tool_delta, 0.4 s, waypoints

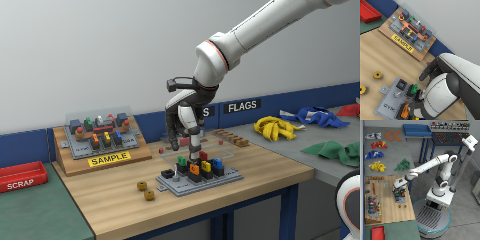R 4 326 911, 3 100 1, -50 0 87, 47, tips 21 19 176, 21 113 178, 9 62 105, -14 57 93, -31 56 84. Base. Camera 415, 0 26 97, 100 2 0

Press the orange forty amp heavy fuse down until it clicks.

R501499503499500501499t500500500i500501500m500500500r500500501l500500500 B500500500
